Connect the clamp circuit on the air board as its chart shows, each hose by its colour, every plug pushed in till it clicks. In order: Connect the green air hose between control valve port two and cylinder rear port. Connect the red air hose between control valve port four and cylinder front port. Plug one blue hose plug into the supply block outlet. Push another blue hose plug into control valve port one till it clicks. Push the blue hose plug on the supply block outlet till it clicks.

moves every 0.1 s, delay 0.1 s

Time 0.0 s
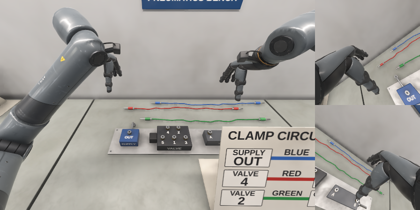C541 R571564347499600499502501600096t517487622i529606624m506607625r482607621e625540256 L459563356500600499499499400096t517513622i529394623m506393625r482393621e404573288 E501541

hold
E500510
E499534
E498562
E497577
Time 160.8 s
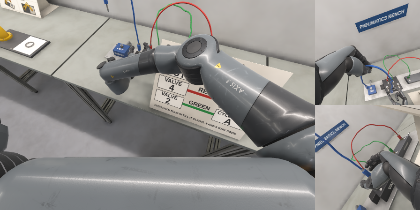C562 R481600380488505599599495512043t517517623i526576624m506576625r487540567e526552306 L464511392533594493475502403000t516457624i524449625m506454624r486457557e417518302 E500562

hold
hold
hold
hold
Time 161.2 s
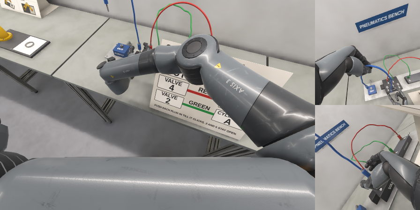C562 R481600380488505599599495512043t517517623i526576624m506576625r487540567e526552306 L464511392533594493475502403000t516457624i524449625m506454624r486457557e417518302 E500562

hold
hold
hold
hold
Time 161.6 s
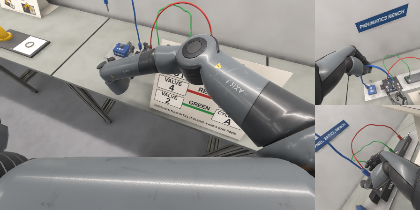C562 R481600380488505599599495512043t517517623i526576624m506576625r487540567e526552306 L464511392533594493475502403000t516457624i524449625m506454624r486457557e417518302 E500562

hold
hold
hold
hold
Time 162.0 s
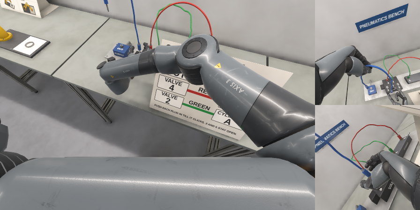C562 R481600380488505599599495512043t517517623i526576624m506576625r487540567e526552306 L464511392533594493475502403000t516457624i524449625m506454624r486457557e417518302 E500562

hold
hold
hold
hold
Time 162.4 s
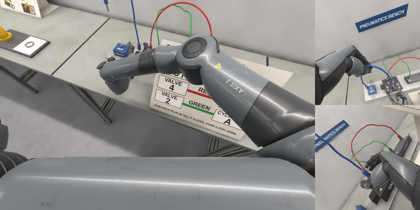C562 R481600380488505599599495512043t517517623i526576624m506576625r487540567e526552306 L464511392533594493475502403000t516457624i524449625m506454624r486457557e417518302 E500562

hold
hold
hold
hold
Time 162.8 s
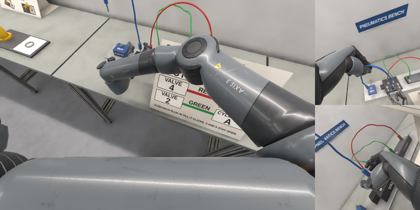C562 R481600380488505599599495512043t517517623i526576624m506576625r487540567e526552306 L464511392533594493475502403000t516457624i524449625m506454624r486457557e417518302 E500562

hold
hold
hold
hold
